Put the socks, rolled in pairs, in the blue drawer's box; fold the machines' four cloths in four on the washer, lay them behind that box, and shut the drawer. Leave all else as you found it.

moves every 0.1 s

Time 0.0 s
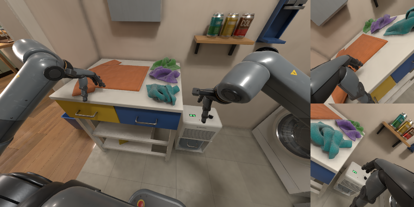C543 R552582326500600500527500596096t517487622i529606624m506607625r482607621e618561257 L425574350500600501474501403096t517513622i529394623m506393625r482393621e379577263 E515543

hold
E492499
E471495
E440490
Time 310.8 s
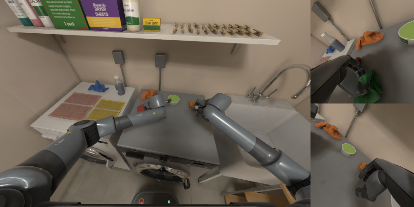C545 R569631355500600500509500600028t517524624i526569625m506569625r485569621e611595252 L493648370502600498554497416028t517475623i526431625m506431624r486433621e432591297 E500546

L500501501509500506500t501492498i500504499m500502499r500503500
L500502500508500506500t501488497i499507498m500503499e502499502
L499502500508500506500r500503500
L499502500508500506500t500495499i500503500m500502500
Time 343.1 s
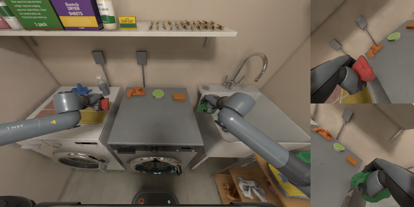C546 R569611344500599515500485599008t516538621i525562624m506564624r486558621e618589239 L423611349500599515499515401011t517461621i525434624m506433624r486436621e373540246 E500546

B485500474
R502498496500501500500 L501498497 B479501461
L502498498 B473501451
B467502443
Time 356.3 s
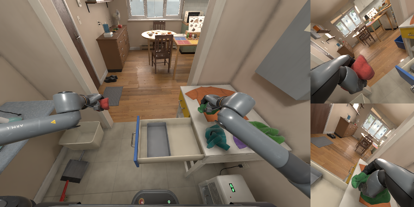C545 R569611344500599515501485599005t515539621i525560623m506562624r486558621e617589239 L423611349500599515499515401009t518460621i525435624m506435623r486437621e373540246 E500546

R474516495498499500500 L506511501
R469519495498499500500 L507514502499499500500
R469519495498499500500 L506514502
R469519494498499500500 L507513501
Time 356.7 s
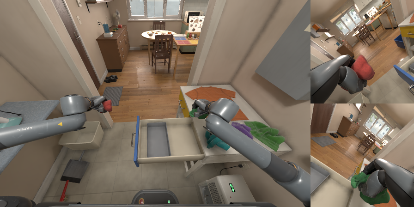C545 R557619342500599512499488599005t515539621i525560623m506562624r486558621e614595243 L426616349500599514500514401009t518460621i525435624m506435623r486437621e372546249 E500546

R470518493498499500500 L508513500
R470518493498499501500 L507513500
R470519494497499501500 L507513501499499500500
R469519494497499500500 L507513501
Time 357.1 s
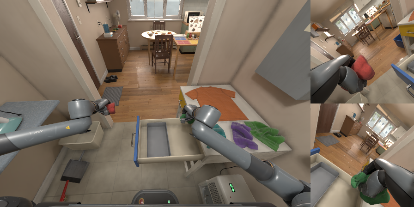C545 R543627339500600509498491600005t515539621i525560623m506562624r486558621e607601248 L429622350500599513501513401009t518460621i525435624m506435623r486437621e373553252 E500546

R470519495498499500500 L507513502
R471520494498499500500 L507513501
R473521494498499500500 L507512501500500500500
R475523495 L507512501
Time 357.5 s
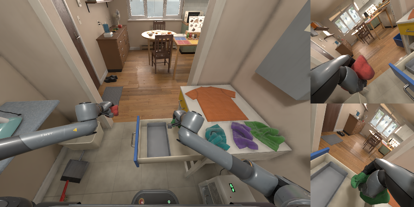C545 R531636336500600505497495600005t515539621i525560623m506562624r486558621e600607252 L432628350500599513501513401009t518460621i525435624m506435623r486437621e374559255 E500546

R477526495498500501500e486509505 L507513501499499500500
R479528495 L507513501
R480529496499500500500 L508513501
R480529496499499500500 L507513501
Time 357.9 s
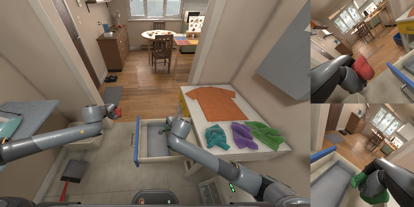C545 R521648334500600503496497600005t515539621i525560623m506562624r486558621e593612253 L435634351500599512502512401009t518460621i525435624m506435623r486437621e375565257 E500546

R481528496499499500500 L507513500
R481529496499500500500 L507513500499499500500
R481530496498500500500 L507513501
R482529496e486506502 L508512502
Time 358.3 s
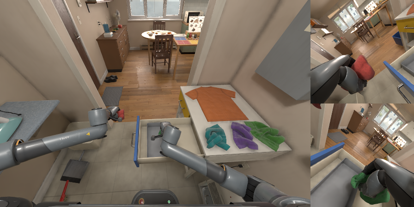C545 R512661332500600501495499600005t516539621i525560623m506562624r486558621e586616254 L438639351499599511503511401009t518460621i525435624m506435623r486437621e377571259 E500546

R485528497e488505502 L507513501
R489529498499500501500e489505500 L507513501500499500500
R492528499e490504499 L507513501
R495528499e492504499 L507512501
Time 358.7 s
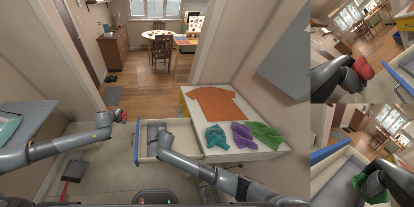C545 R507674331500600500495500600005t516539621i525560623m506562624r486558621e581618254 L441645352499599511504511401009t518460621i525435624m506435623r486437621e380577261 E500546

R498526499e493503499 L506512501499500500500e505507505
R499516500 L504507500e503503504
R500505500 L502502500e501500502
hold
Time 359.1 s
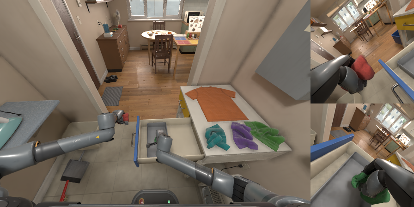C545 R506681331500600500495500600005t516539621i525560623m506562624r486558621e579619253 L443649352499600510504510401009t518460621i525435624m506435623r486437621e381579262 E500546

L500499500
hold
hold
hold
L500499500
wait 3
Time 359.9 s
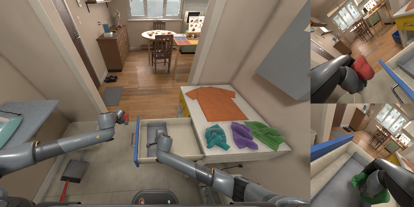C545 R506681331500600500495500600005t516539621i525560623m506562624r486558621e579619253 L443649352499600510504510401009t518460621i525435624m506435623r486437621e381578262 E500546

R498508498496500499500
R496516496492500499500
R494518496491500500500
R495518496490500499500
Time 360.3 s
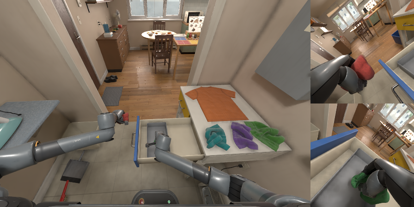C545 R505687330500600491495509599005t516539621i525560623m506562624r486558621e576619255 L443649352499600510504510401009t518460621i525435624m506435623r486437621e381578262 E500546

R495519496490500499500
R495519496491500500500
R496518497493500500500
R499518498494501499500
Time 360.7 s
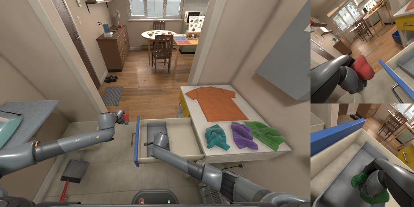C545 R503694328501598478495522597005t516539621i525560623m506562624r486558621e571620258 L443649352499600510504510401009t518460621i525435624m506435623r486437621e381578262 E500546

R499518498494501500500m500497499
R499516499495500500500
R499512499
R500508499
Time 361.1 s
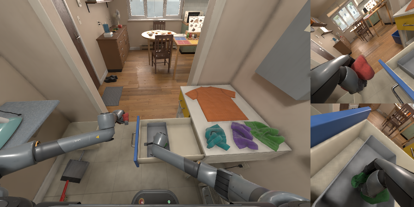C545 R502701327501596470496530595005t516539621i525560623m506562624r486558621e567620260 L443649352499600510504510401009t518460621i525435624m506435623r486437621e381578262 E500546

R500506500
R500506500 L500499500
hold
hold
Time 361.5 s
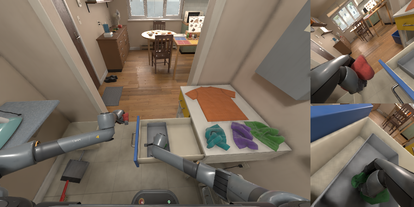C545 R502704327502596471496529595005t516539621i525560623m506562624r486558621e566620260 L443648352499600510504510401009t518460621i525435624m506435623r486437621e381578262 E500546

L500500500
hold
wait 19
R500501503502500500500
R500502505505500500500t502506498i500496499m500498499e502499502
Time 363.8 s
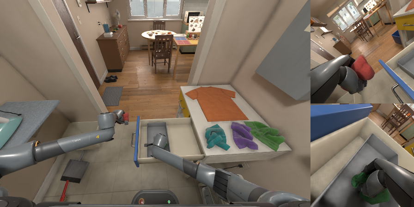C545 R502705327501596473496527596005t516539621i525560623m506562624r486558621e566620260 L443649352499600510504510401009t518460621i525435624m506435623r486437621e381578262 E500546

R500502505505500500500t501495501i500503501m500504500r499507500
R500501504503500500500t501486502i501510501m500508500r499509500
R499499503503500501500t501484502i501511501m500509500r499509500
R500499502503500501500t501486502i501509501r499508500
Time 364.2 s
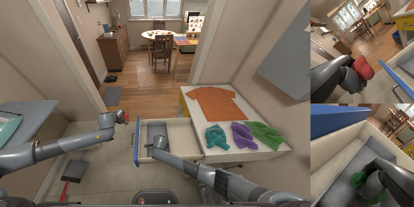C545 R502705329501598478496522597027t517526623i526569624m506570624r486567621e567620260 L443649352499600510504510401009t518460621i525435624m506435623r486437621e381578262 E500546

R501500502503500500500t500493501i500504501
R500500503503500500500t500498500
R499500503501500500500t500495500i501507500m500506501r499507500
R499500504t500493500i501510500m500507501r499508500
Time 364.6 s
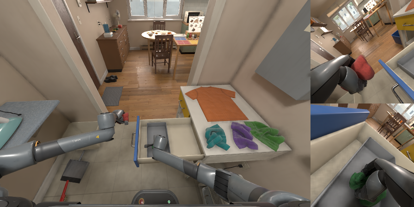C545 R502705331501598481495519598037t517520624i526573625m506574625r485574621e566620260 L443648352499600510504510401009t518460621i525435624m506435623r486437621e381578263 E500546

R500499504i501511500
R501499504499500500500i501509500m500503500
R501500505
R500500505499500500500t500499500m500501500r500501500
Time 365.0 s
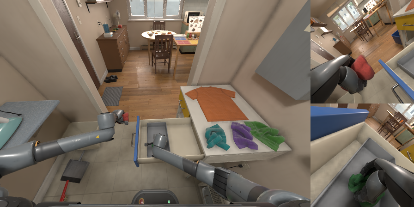C545 R502704333501598480495520598048t517515624i527582625m506578625r485579621e566620262 L443648352499600510504510401009t518460621i525435624m506435623r486437621e381578263 E500546

R500499505t500494500i501508499m500506500r500505500
R500499506498500500500
R499499506i500504500
R499498506498500500500r500502500
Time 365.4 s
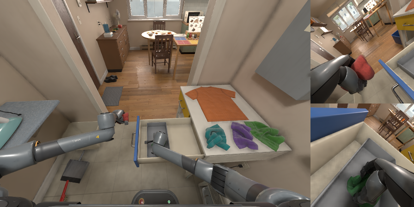C545 R502704335501597478495522597060t517510624i527588624m506584625r484584621e565619264 L443649352499600510504510401009t518460621i525435624m506435623r486437621e381578262 E500546

R499498506499500500500t500497500i500500501m500504500r500504500
R499498506
R500498505i500499500
R500498504
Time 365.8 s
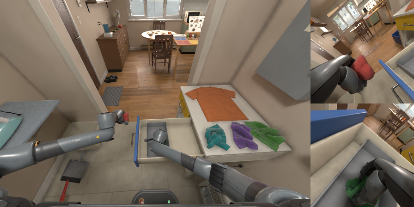C545 R502703337501597477495523597064t517507624i527588625m506587625r484587621e563618265 L443649352499600510504510401009t518460621i525435624m506435623r486437621e381578262 E500546

R500499503
hold
hold
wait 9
R500498503503500500500
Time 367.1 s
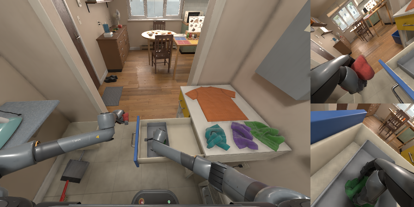C545 R502703338501597477495523597063t517507624i527587625m506587625r484587621e563618266 L443649352499600510504510401009t518460621i525435624m506435623r486437621e381578262 E500546

R500496506505500500500
R500494506505500500500
R500493506505500500500
R500492506505500500500
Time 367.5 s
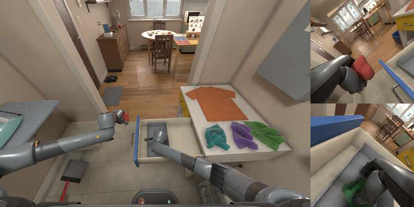C545 R502701341501599484495516599063t517507624i527587625m506587625r484587621e564618265 L443649352499600510504510401009t518460621i525435624m506435623r486437621e381578262 E500546

R499490505505500500500
R499487503504500501500
R500484502504500501500
R501479500504500500500
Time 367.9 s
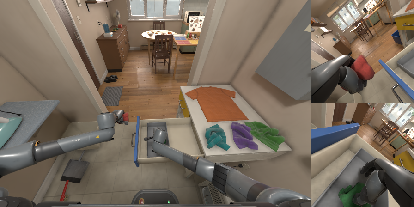C545 R502695343500600491495509600063t517507624i527587625m506587625r484587621e567618264 L443649352499600510504510401009t518460621i525435624m506435623r486437621e381578262 E500546

R501475498504500500500e512499498
R500472498504500500500e513498498
R501471497503500500500e512499497
R504471496503500500500e513499495 L503500500
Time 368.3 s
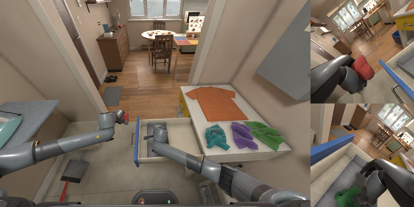C545 R502683342500600497495503600063t517507624i527587625m506587625r484587621e572618263 L443648352499600510504510401009t518460621i525435624m506435623r486437621e381578262 E500546

R509472494t500501500i500497500m500497500r500497500e516498494 L507501501
R518472493502500500500t500507500i499491500m500492500r501492500e521496491 L514503502499500500500
R526473492t500510500i499488500m500488500r501488500e526494488 L520505504
R532475490501500500500t500510500i499488500m500488500r501488500e530492486 L526506504498500500500
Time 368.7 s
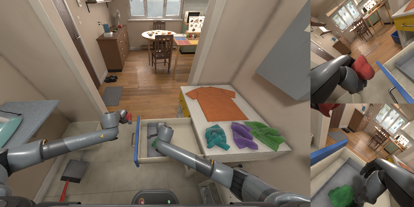C545 R509671339500600501496499600051t517512624i527579625m506580625r484580621e581616258 L449650353500600509504509400009t518460621i525435624m506435623r486437621e384582266 E500546

R536475490501501500500t500509500i500495500m500495500r500495500e532490484 L529506504
R537475489t500503500i500495500m500494500r500495500e533488483 L530506505499500500500
R537475489t500503500e532485483 L529507505498500500500
R537475489501500500500t500500499i500499500m500499500e531483482 L529506505
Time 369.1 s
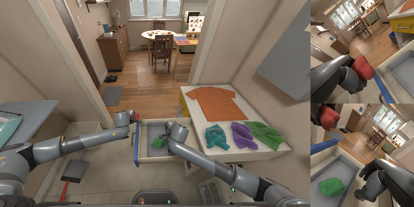C545 R525660335500600502496498600036t517519624i526572625m506572625r485572621e595611251 L461653355500600506505506400009t518460621i525435624m506435623r486437621e392588273 E500546

R537475489t500506499i500497500m500498500e531480481 L529506505498500500500
R537475489t500503500i500499500m500499500 L529508504
R537474489501501499500t500503500i500498500 L528509504499501500500
R537475489t500500501i500501500 L526512504
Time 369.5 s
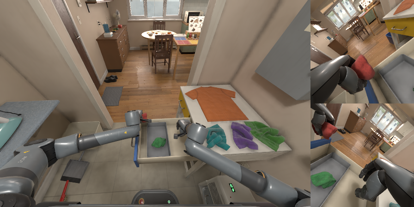C545 R542648330500600504497496600030t517523624i526570625m506570625r485571621e609601242 L474656357499600503504504400009t518460621i525435624m506435623r486437621e401594279 E500546

R537475489t500499500 L525514504499500499500
R537475490501500500500i500501500 L525516503
R535477490e523461478 L524517502499500500500e522508509
R521486493e514473488 L523517502e523507509
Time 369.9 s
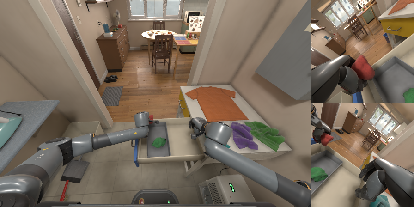C545 R558637325500600505497495600032t517522624i526571625m506570625r485571621e620586231 L485663359500600502505502400009t518460621i525435624m506435623r486437621e412598283 E500546

R507495498t500501500 L523517503e524508507
L523518503499500500500e525508505
L523518503e525507505
L524518503e526506504
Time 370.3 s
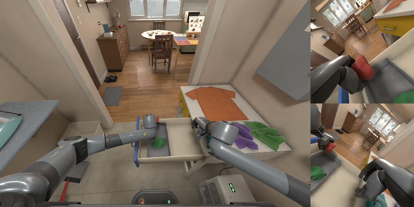C545 R560636325500600505497495600031t517523624i526571625m506570625r485571621e621583230 L495671360500600500505500400009t518460621i525435624m506435623r486437621e423602285 E500546

L522516502
L514509501
L504503500500500499500
hold
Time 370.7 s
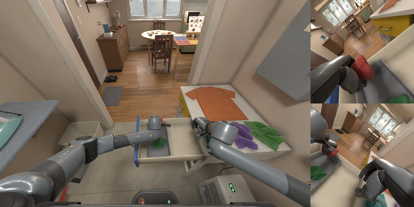C545 R559636325500600505497495600031t517523624i526571625m506570625r485571621e620584230 L501676360500600500505500400009t518460621i525435624m506435623r486437621e430603286 E500546

hold
hold
R500500500
hold
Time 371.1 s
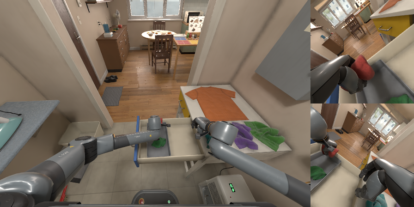C545 R559636325500600505497495600031t517523624i526571625m506570625r485571621e621584231 L501676360500600500505500400009t518460621i525435624m506435623r486437621e429603286 E500546

hold
hold
hold
hold
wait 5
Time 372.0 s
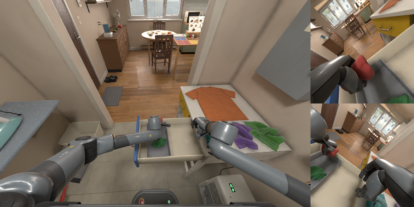C545 R559636325500600505497495600031t517523624i526571625m506570625r485571621e621584231 L501676360500600500505500400009t518460621i525435624m506435623r486437621e429603286 E500546

hold
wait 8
L501511501
L503522501
L504527501
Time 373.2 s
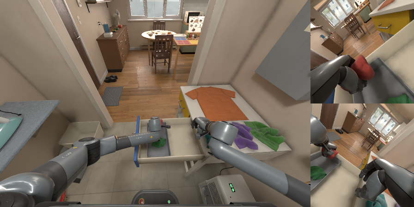C545 R559636325500600505497495600031t517523624i526571625m506570625r485571621e621584231 L502682361500600500505500400009t518460621i525435624m506435623r486437621e432605285 E500546

L503526501
L503526501
L503525501
L502522500
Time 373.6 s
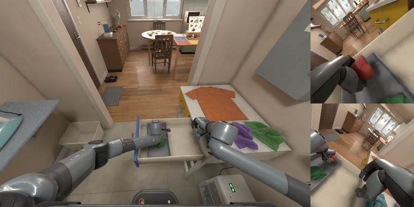C545 R559636325500600505497495600031t517523624i526571625m506570625r485571621e621584231 L503694361500600500505500400009t518460621i525435624m506435623r486437621e440607284 E500546

L501518500e512501499
L500516500
L500515500
L500512500
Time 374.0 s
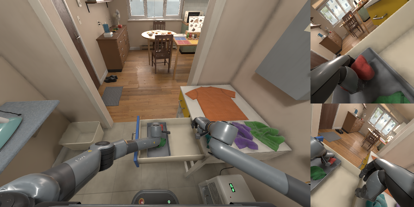C545 R559636325500600505497495600031t517523624i526571625m506570625r485571621e621584231 L504701361500600500505500400009t518460621i525435624m506435623r486437621e446608283 E500546

L500508500
L500507500
L499506500
L500504500
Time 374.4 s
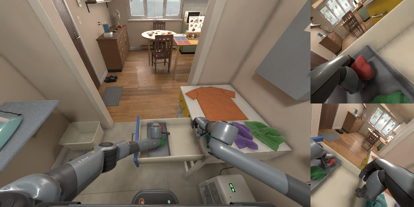C545 R559636325500600505497495600031t517523624i526571625m506570625r485571621e621584231 L503704361500600500505500400009t518460621i525435624m506435623r486437621e450609282 E500546

hold
hold
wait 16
L500501499
L500502498t500495498i500505499m500501500
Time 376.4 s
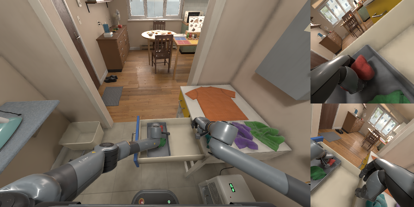C545 R559636325500600505497495600031t517523624i526571625m506570625r485571621e621584231 L504704361500600500505500400009t518460621i525435624m506435623r486437621e450609282 E500546

L500502498t499504501i500502500m500499501r500497500
L500502498t499511502i500499501m500498501r500496500
Lt499518502i501492501m500492501r499490500
Lt499524501i501485500m500485501r499489500
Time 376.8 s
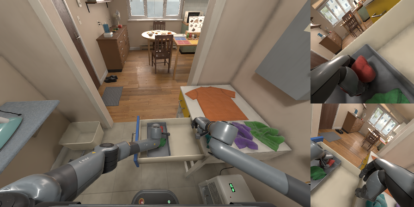C545 R559636325500600505497495600031t517523624i526571625m506570625r485571621e621584231 L504705361500600500504500400026t517474623i526431625m506431624r485431621e450609281 E500546

Lt500529499i502478499m500478500r499487501
Lt500521500i503474498m500473499r499485501
Lt500511500i501487500m500475499r499485500
Li500497500m500481498
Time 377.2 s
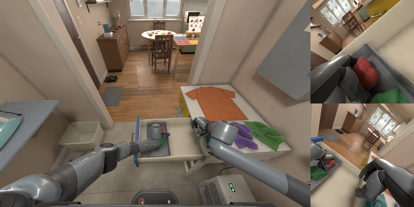C545 R559636325500600505497495600031t517523624i526571625m506570625r485571621e621584231 L504705361500600501504501400074t517497624i528406624m506406623r484415622e450609281 E500546

Lm500489499
Lm500496500
Lt500498500i500503501m500498501r500501500
Lt500492500i500506501m500506502r500502500
Lt501486500i499509501m500509502
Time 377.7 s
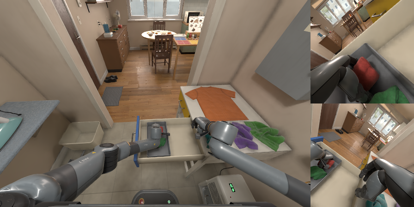C545 R559636325500600505497495600031t517523624i526571625m506570625r485571621e621584231 L504705361500600500505500400077t517497624i528409625m506397623r484410621e450609281 E500546

Lt501484500i499509500m500510501
Li499508499m500508500r500503500
Lt500495500m500507500r501506500
Li500504500m500506500r501508500
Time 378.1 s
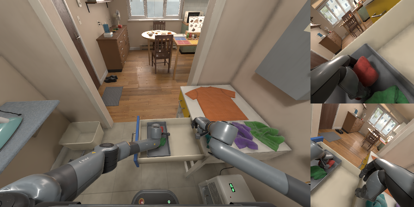C545 R559636325500600505497495600031t517523624i526571625m506570625r485571621e621584231 L504705361500600500504500400052t517483624i527420625m506408624r484413621e450609281 E500546

Lm500505500r501507500
Lt500500499r500505500
Li500502500m500503500r500504500
hold
Lt500502500i500501500r500502500
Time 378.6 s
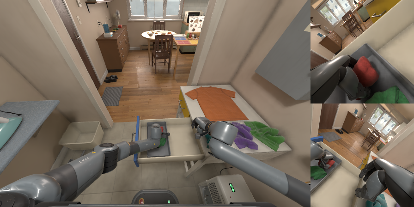C545 R559636325500600505497495600031t517523624i526571625m506570625r485571621e621584231 L504705361500600500504500400048t517483623i526423625m506414624r485423621e450609281 E500546

hold
Li500499500r500501500
L500497499t500504500i500496500m500499500r500497500
L500492499t500510500i501490500m500496500r499489500
L500489500t500513500i501487500m500494500r499485500
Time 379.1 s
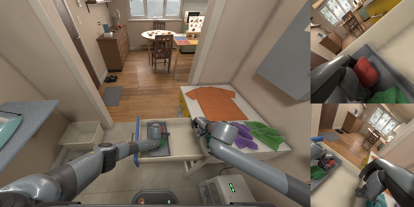C545 R559636325500600505497495600031t517523624i526571625m506570625r485571621e621584231 L503704360500600500505500400052t517486623i527420625m506414624r485422621e448609282 E500546

L501488500t500511500i501489500r499487500
L500488500m500497500
L500487500
L499482500
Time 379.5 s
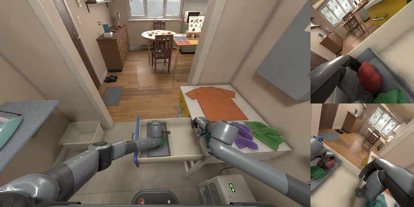C545 R559636325500600505497495600031t517523624i526571625m506570625r485571621e621584231 L504698361500600500505500400074t517498623i528408625m506408624r483407621e443609283 E500546

L499475500e481493507
L499471500
L499470500
L499470500
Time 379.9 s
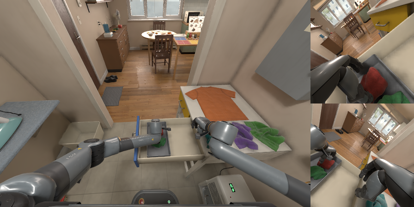C545 R559636325500600505497495600031t517523624i526571625m506570625r485571621e621584231 L503686360500600501505500400074t517499623i528408625m506408624r483407621e435606285 E500546

L499470500
L499470501
L499473500
L500484500e494494505
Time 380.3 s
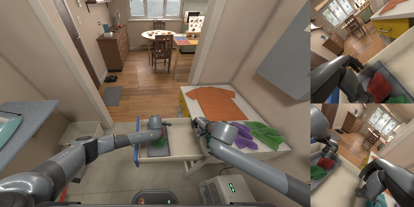C545 R559636325500600505497495600031t517523624i526571625m506570625r485571621e621584231 L503673360500600501505501400074t517499623i528408625m506408624r483407621e430603286 E500546

L500495500
hold
hold
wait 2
L499499500
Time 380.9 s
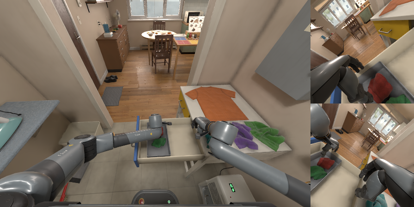C545 R559636325500600505497495600031t517523624i526571625m506570625r485571621e621584231 L503671361500600500505500400074t517499623i528408625m506408624r483407621e429602287 E500546

L497497499499499499500
L492494498497498498500e492503495
L485489498496498496500e486505490
L479483498495497494500e480505486
